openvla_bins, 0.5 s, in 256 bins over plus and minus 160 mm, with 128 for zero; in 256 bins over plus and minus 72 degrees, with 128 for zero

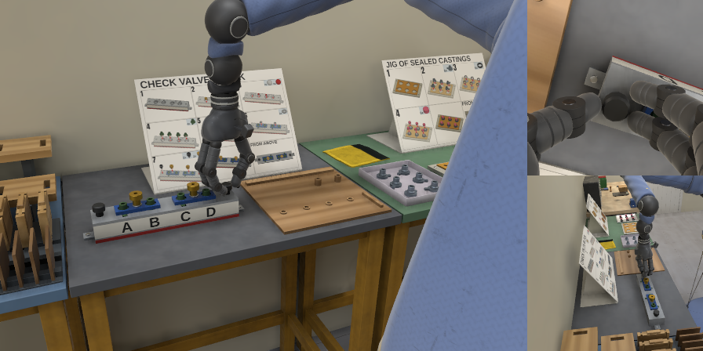R -84 15 1089, 0 92 40, -77 25 -58, 24, tips 0 -24 176, 15 23 178, -15 23 178. Camera 520, 0 -92 -39

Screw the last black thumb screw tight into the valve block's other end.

126 128 129 128 43 91 43 128 128 128 128 129 128 128 128 128
